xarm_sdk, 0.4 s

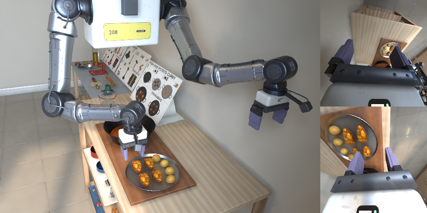R 398 -96 176, 1 0 -100, 0 -100 0, 56. L 665 258 387, 0 1 -100, 0 -100 -1, 94. Base. Camera 1157 -384 786, -79 41 -45, 44 90 5
right.set_servo_cartesian([398.2, -95.8, 175.5, 179.9, -0.3, -0.1])
right.set_gripper_position(505)
left.set_servo_cartesian([665.2, 258.0, 386.7, -179.7, 0.1, 0.0])
left.set_gripper_position(850)
base.move(0.0, 0.0, 0.0)

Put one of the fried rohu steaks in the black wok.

right.set_servo_cartesian([326.5, -38.9, 151.3, 180.3, 0.0, 0.4])
right.set_gripper_position(458)
left.set_servo_cartesian([665.2, 258.2, 386.8, -179.7, -0.1, 0.0])
